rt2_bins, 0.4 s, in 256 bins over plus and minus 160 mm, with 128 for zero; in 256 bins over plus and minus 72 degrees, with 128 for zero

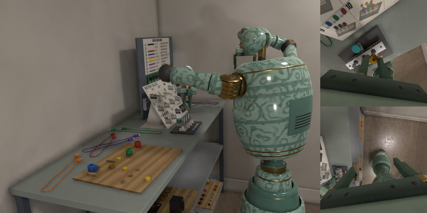R 408 -237 332, 0 0 -100, -57 -82 0, 110. L 492 175 126, 0 -1 -100, -16 -99 1, 25. Base. Camera -852 1180 537, 83 -50 -23, -53 -85 -6

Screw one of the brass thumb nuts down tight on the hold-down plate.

0 128 128 128 128 128 128 0 138 108 96 128 128 129 254 128 128 128
